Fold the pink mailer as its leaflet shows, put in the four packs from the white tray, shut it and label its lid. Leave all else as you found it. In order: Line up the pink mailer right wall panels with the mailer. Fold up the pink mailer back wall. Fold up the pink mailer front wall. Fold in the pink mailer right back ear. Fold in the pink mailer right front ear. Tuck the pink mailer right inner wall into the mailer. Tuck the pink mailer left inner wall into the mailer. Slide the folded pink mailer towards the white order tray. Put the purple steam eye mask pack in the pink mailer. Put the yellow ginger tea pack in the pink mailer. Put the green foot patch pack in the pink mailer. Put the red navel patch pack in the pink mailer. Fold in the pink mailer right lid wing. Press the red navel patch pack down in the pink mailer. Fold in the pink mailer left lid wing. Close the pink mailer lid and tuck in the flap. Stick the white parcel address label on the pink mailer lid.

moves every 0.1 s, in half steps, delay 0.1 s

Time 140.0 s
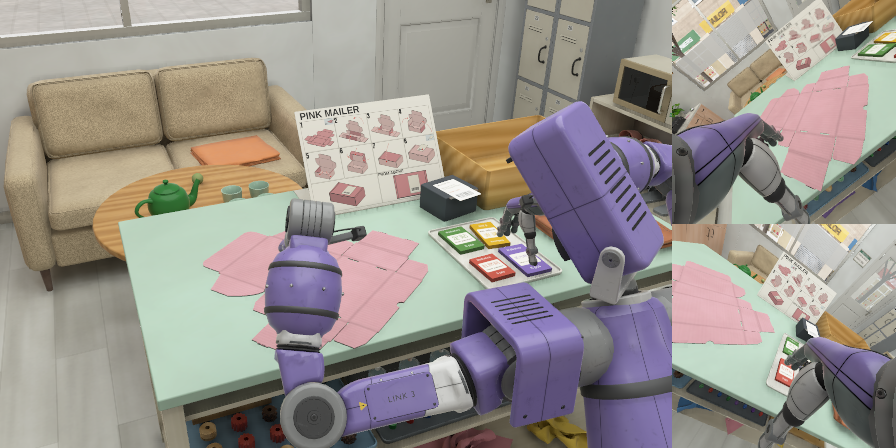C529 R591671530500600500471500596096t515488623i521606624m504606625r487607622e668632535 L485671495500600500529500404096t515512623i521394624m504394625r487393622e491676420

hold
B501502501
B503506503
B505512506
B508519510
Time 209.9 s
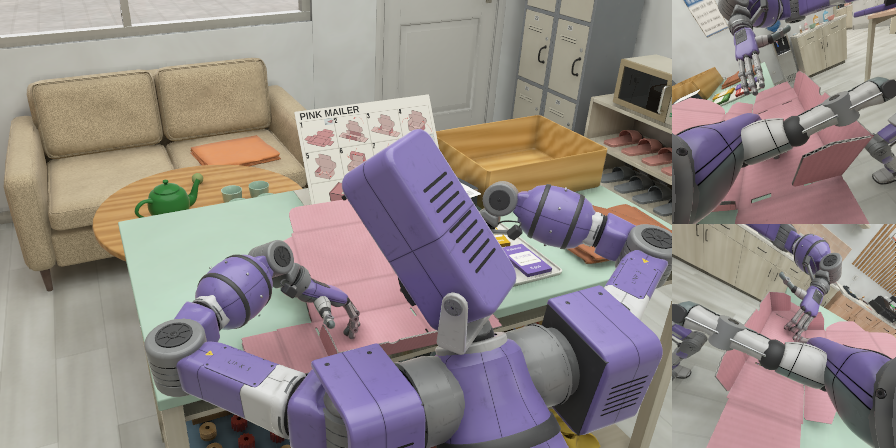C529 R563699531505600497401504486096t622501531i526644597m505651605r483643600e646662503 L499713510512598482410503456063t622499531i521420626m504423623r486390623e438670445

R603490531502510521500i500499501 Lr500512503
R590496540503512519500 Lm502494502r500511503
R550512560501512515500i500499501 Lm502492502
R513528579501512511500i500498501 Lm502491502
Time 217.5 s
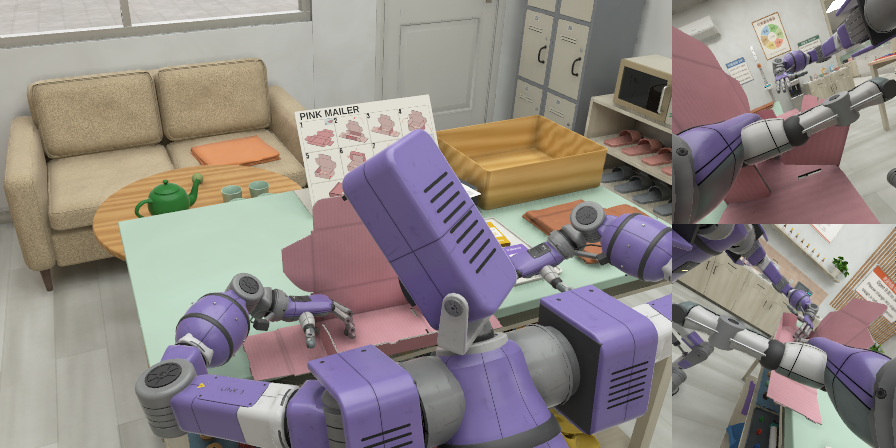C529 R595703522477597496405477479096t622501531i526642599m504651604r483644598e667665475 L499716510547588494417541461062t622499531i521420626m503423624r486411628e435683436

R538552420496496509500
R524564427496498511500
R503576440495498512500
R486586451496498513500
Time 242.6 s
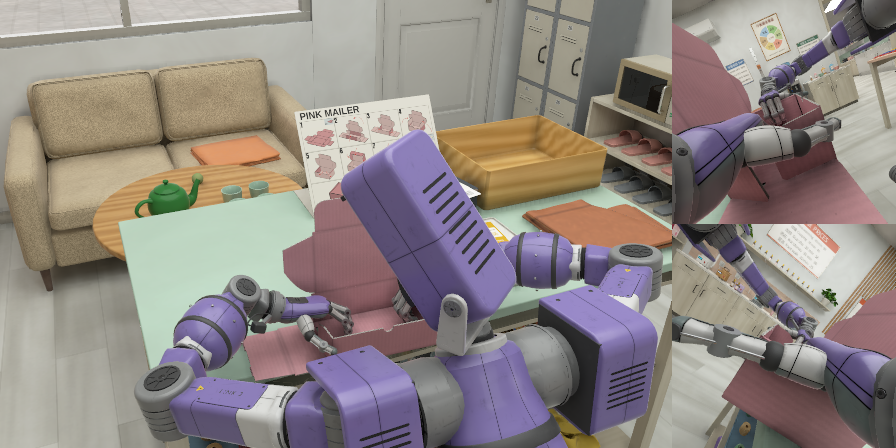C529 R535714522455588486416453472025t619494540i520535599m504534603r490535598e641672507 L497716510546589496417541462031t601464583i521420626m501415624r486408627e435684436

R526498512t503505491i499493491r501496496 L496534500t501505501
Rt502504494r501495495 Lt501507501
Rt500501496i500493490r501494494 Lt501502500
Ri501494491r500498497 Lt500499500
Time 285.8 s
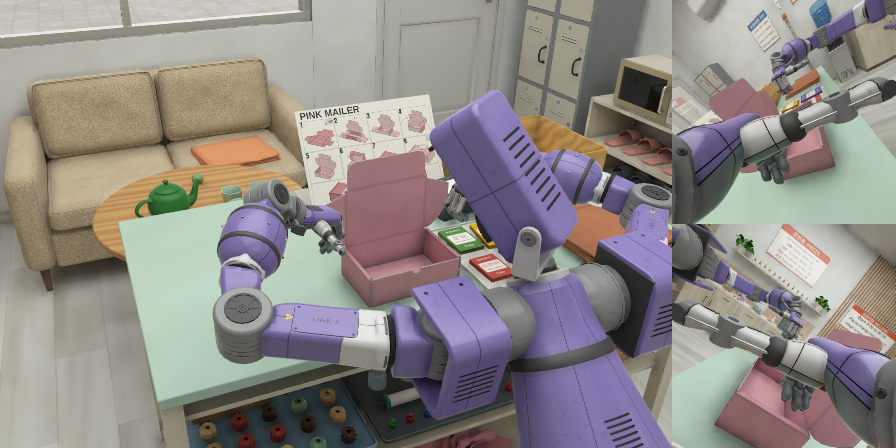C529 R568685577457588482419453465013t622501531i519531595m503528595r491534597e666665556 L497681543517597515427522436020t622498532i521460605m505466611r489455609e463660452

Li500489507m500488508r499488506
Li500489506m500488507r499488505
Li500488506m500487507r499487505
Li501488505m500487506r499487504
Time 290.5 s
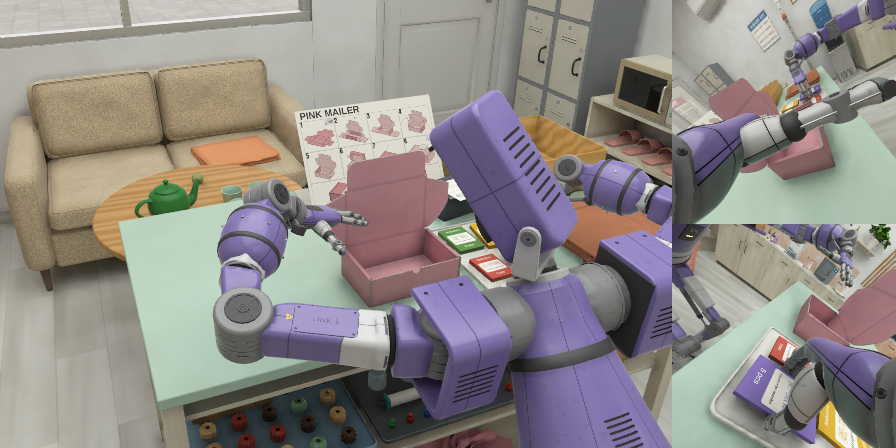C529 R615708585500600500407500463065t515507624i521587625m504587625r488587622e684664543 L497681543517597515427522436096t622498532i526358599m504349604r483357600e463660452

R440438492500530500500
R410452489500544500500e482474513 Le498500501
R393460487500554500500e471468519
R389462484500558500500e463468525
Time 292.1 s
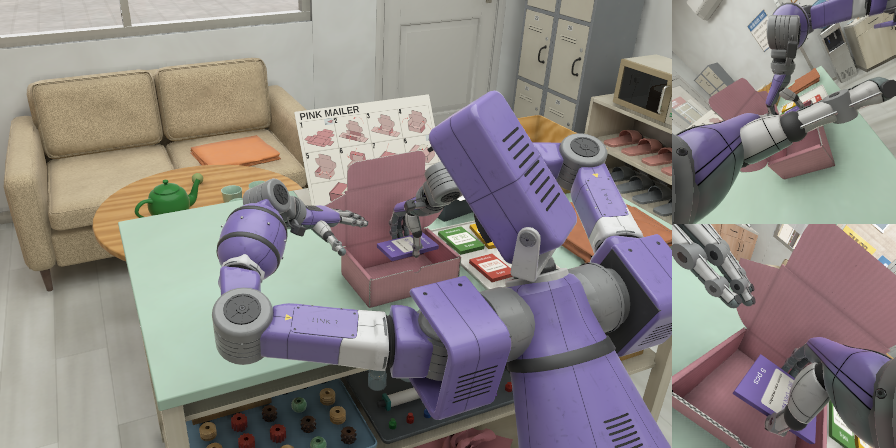C529 R538693568500600500457500590065t515507624i521587625m504587625r488587622e624639559 L496681543517597515427522436096t622498532i526358599m504349604r483357600e463660452

R493584504
R496566502
R498540501e493518504
R500524500e496504500
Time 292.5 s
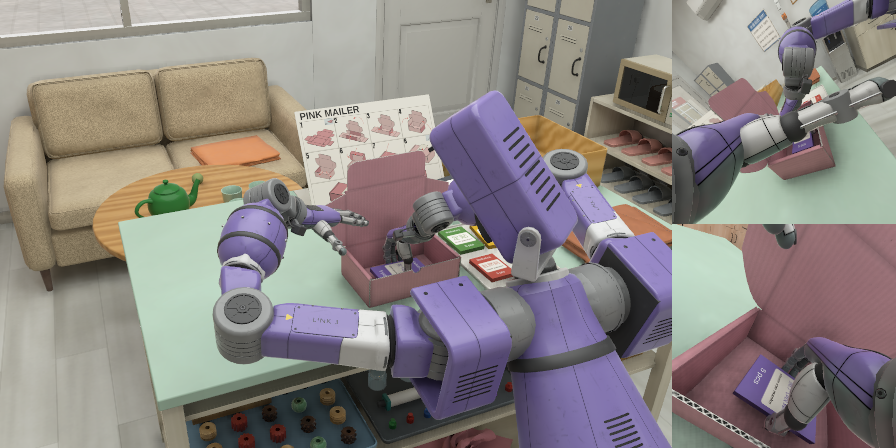C529 R535710568500600499459500591065t515507624i521587625m504587625r488587622e619648561 L497681543517597515427522436096t622498532i526358599m504349604r483357600e463660452

R500512500e498504501
Rr499498500e500500500
hold
hold
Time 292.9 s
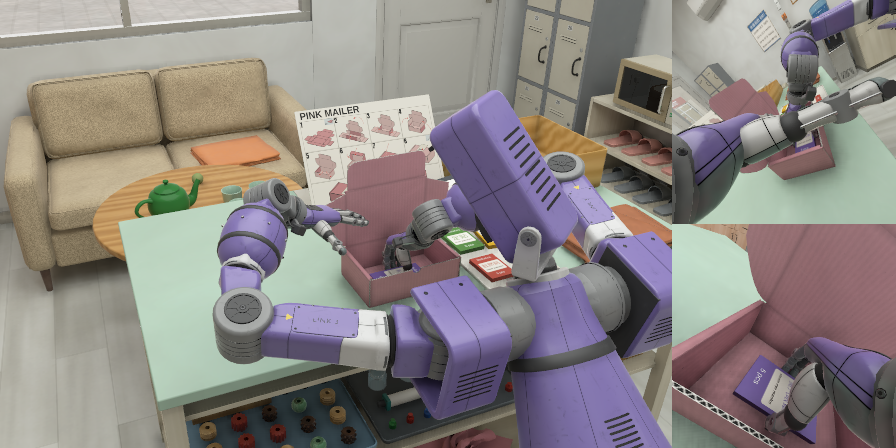C529 R535713568499600500459500591065t515507624i521587625m504587625r488587622e618649561 L497681543517597515427522436096t622498532i526358598m504349604r483357600e463660452

R500500500500500500500
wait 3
Rt500513500i500493500m500496500
Rt500505500i500497500m500498500r500499500
Rt500499500i500501500m500501500r500501500
Rt500499500
Rt500499500i500502500m500502500r500502500
Rt500499500i500503500m500503500r500503500
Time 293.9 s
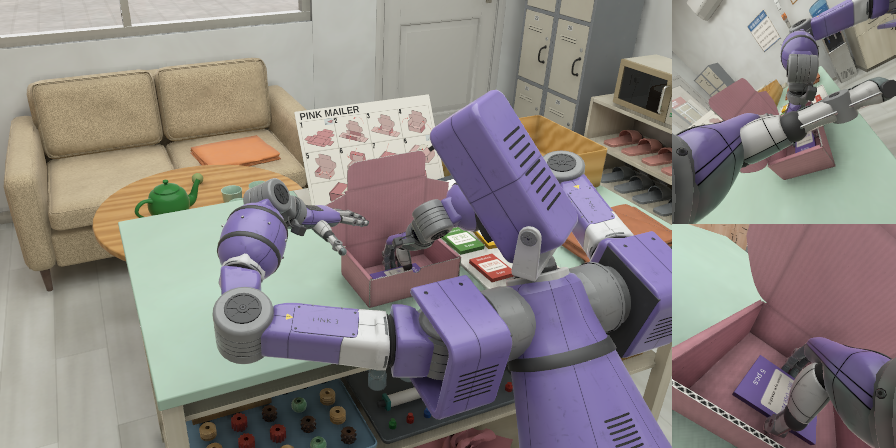C529 R535713568499600500459499591068t515504624i521588625m504588625r487588622e618648561 L497681543517597515427522436096t622498532i526357598m504349604r483357600e463660452

Rt500496500i500505500m500505500r500505500
Rt500494500i500505500m500507500r500505500
Rt500496500m500507500
Rm500505500r501502500
Rm500502500
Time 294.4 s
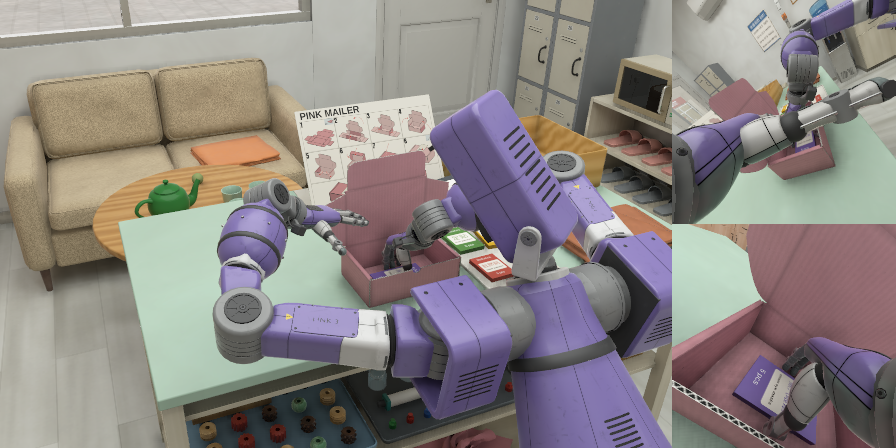C529 R535713568499600500459500591080t515499624i521594626m504595625r487594622e618648561 L497681543517597515427522436096t622498532i526357598m504349604r483357600e463660452

Rm500499500
Rm500498500
hold
R500498500
R502472499
R503436496
R504412496
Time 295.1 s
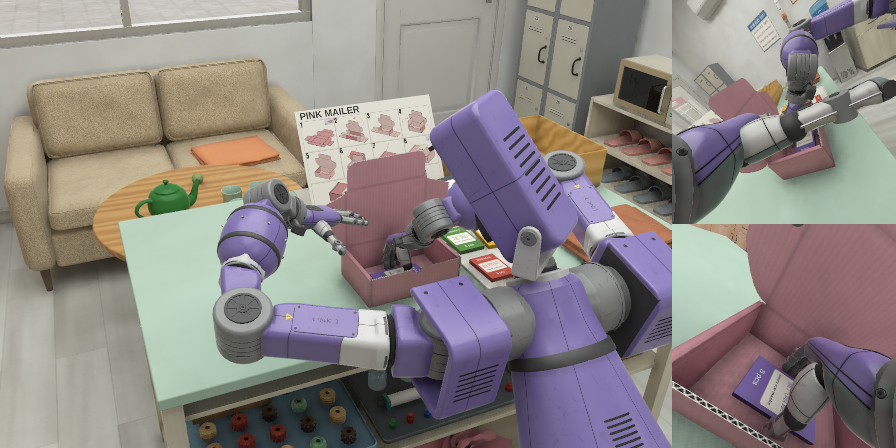C529 R535711568499600500459500591080t515499624i521594626m504595625r488594622e619647561 L497681543517597515427522436096t622498532i526357598m504349604r483357600e463660452

R507402496499498498500e512448485
R527414504499486498500e546458490
R552436514500472500500e581480497 Li500499498
R583464528500456500500e623508501
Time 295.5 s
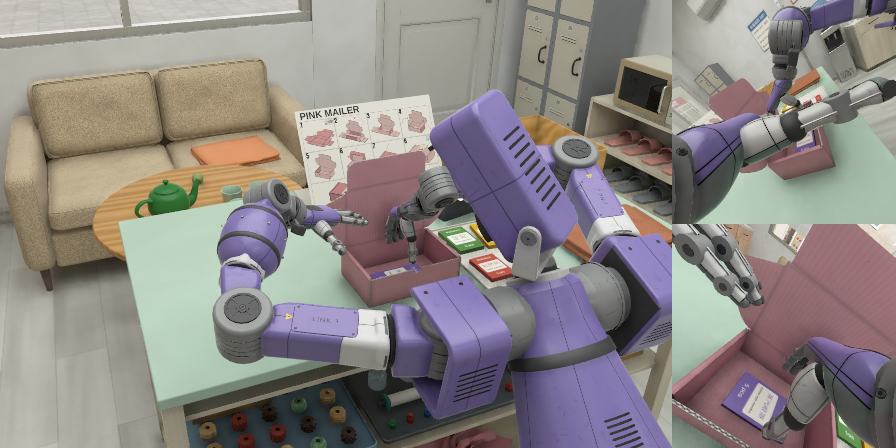C529 R538692567500600500456500590080t515499624i521594626m504595625r488595622e624638559 L496681543517597515427523436096t622498532i526357598m504349604r483357600e463660452

R605482535500444500500e645530494
R617490537500436500500e655546483 L500500500
R617492537499434498500e636548472 Li501497496
R607496547499438498500e604546470
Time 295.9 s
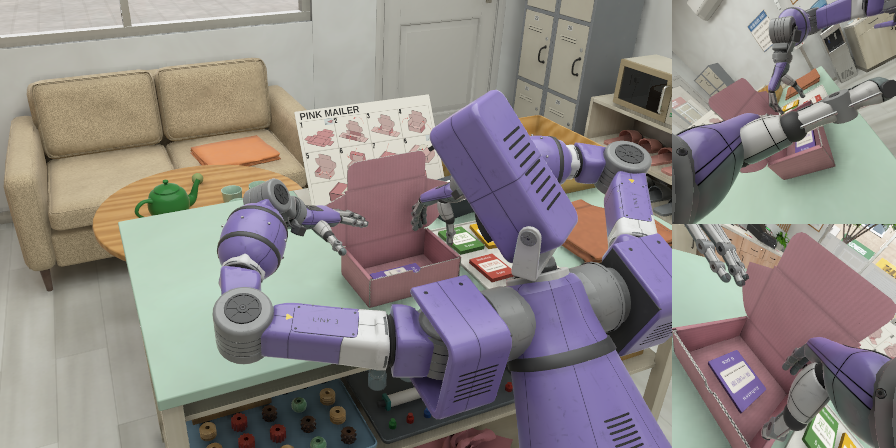C529 R558687574500600500425499567080t515499624i521594626m504595625r488595622e652643557 L497681543517597515427523436096t622498532i526359600m504349604r483357600e463660452

R598502561498440501500e577548475
R583512577498446501500e540538486
R574520593500448500500
R562526601501450497500
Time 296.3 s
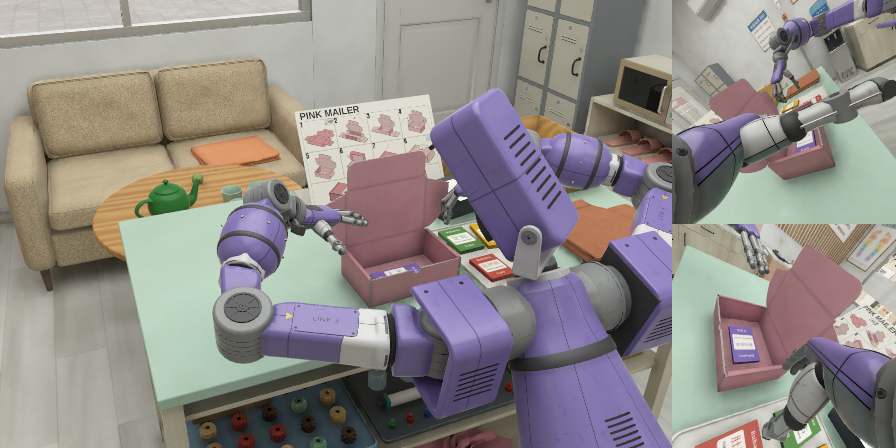C529 R579687586499600500405499530080t515499624i521594626m504595625r488595622e669652552 L497681543517597515427523436096t622498532i527358599m504349604r483357600e463660452

R558526603502452499500
R553526596502456499500
R547522588502462499500
R539518577502466499500
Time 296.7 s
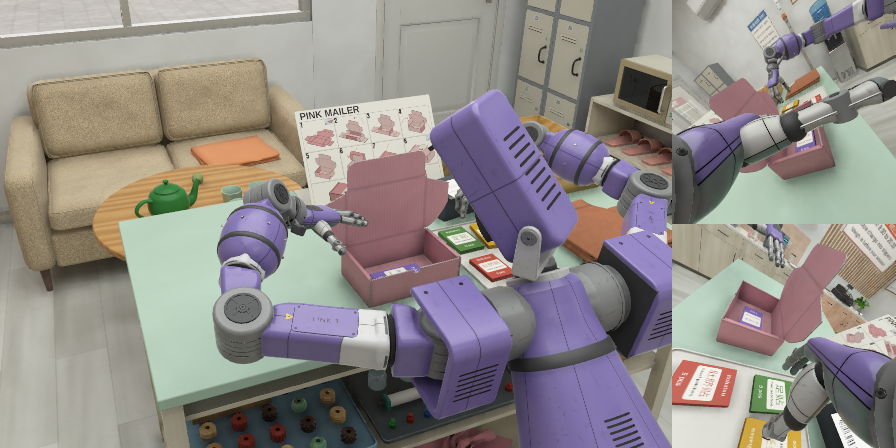C529 R591692607499600499400499496080t515499624i521594626m504595625r488594622e662658557 L497681543517597515427522436096t622498532i527358599m504349604r483357600e463660452

R532516560501472497500
R524512544503478496500
R513506522
hold
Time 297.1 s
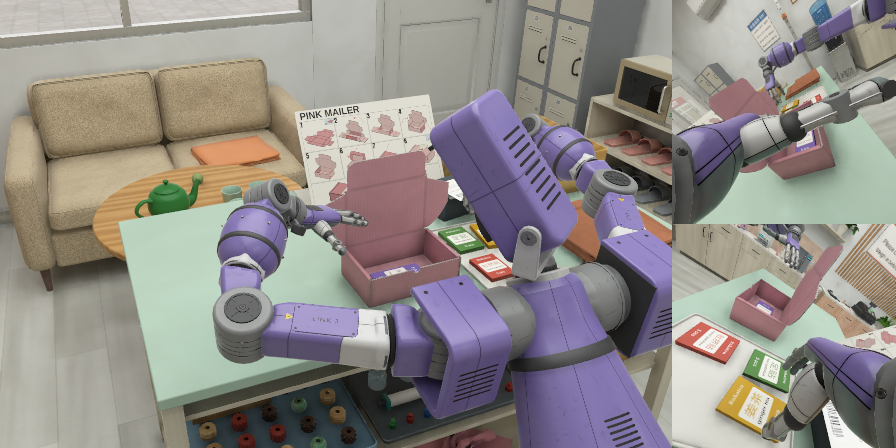C529 R598695620499600499403498475080t515499624i521594626m504595625r488595622e645659562 L496681543517597515427522436096t622498532i527358599m504349604r483357600e463660452

hold
hold
R499520503500500500500t500503500i500497500m500496500r500498500
R500542504t500505500i500496500m500495500r500496500
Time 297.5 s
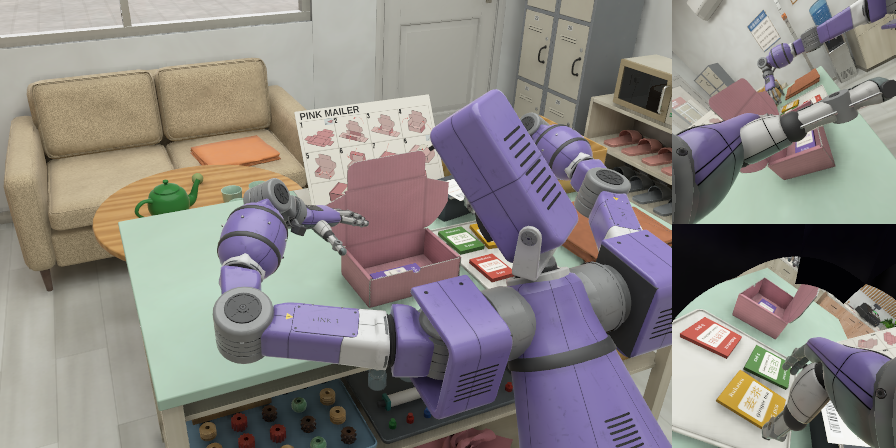C529 R599696621500600500403500474080t515499624i521594626m504595625r488595622e643659563 L497681543517597515427522436096t622498532i527358599m504349604r483357600e463660452

R500560504500498500500t500505500i500496500m500495500
R500562504t500502500i500499500m500499500r500496500
R499556503t500507500i500496500m500498500
R499542503t500501500i500499500m500499500
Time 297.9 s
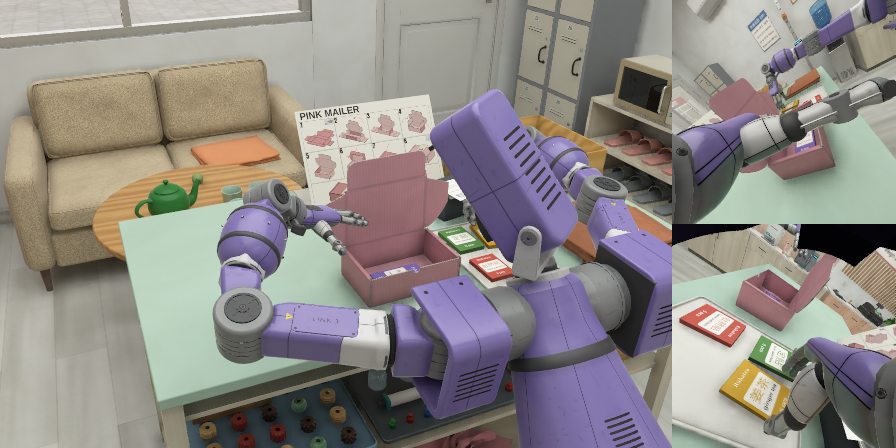C529 R599706622500600500404499473071t515504624i521590625m504590625r488590622e643664563 L497681543517597515427522436096t622498532i527358599m504349604r483357600e463660452

R501528502t500507500i500496500m500497500e500506500
R500518500t500498500i499500500m500499500
R500508500i499500500
Ri500501500
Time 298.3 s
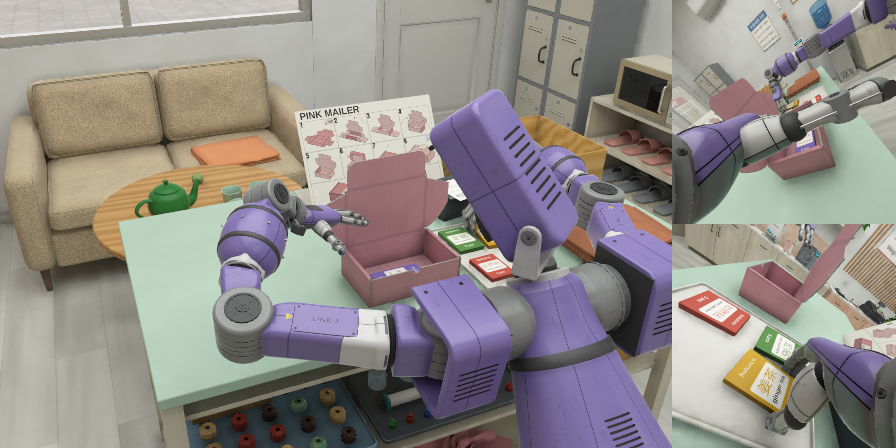C529 R599713622500600500404500473064t516508624i521587626m504588625r488589622e643666563 L497681543517597515427522436096t622498532i527358599m504349604r483357600e463660452

Rt499497500
hold
Rt499502500i500498500m500497501r500498500
Rt500504500i500496500m500495500r500492500
Ri500496500r500496500
R502506499t500505500i500496500m500495500r500496500
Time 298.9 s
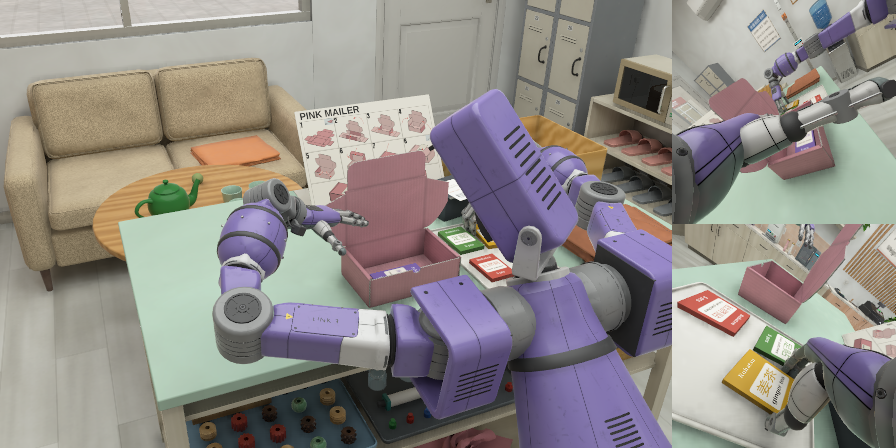C529 R598713622499600500404499473064t515507624i521586626m504587625r488586622e643666563 L496681543517597515427522436096t622498532i527358599m504349604r483357600e463660452

Ri500495500m500495500r500496500
Rt500501500m500500501
Ri500495500m500501500
Rt500506500i500498500m500499500r500500499
Rt501513500i500496500m500498500r500499499
Rt501517499i500494500m500496500
